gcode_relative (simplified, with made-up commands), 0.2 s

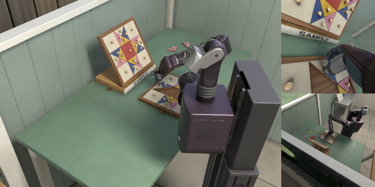R 180 -529 47, 0 0 -100, 24 -97 0, 23, tips 13 22 104, 20 57 105, 5 57 105, -8 35 51, -18 34 46. Base. Camera 254 776 1011, 2 -78 -63, -100 -3 1

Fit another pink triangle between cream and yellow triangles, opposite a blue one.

G91 G1 X13.5 Y8.0 Z18.7 A0.0 B-0.1 C4.8 S22.9
M100 (ring) 0.0 -0.1 1.4
M100 (little) -0.1 0.0 0.9
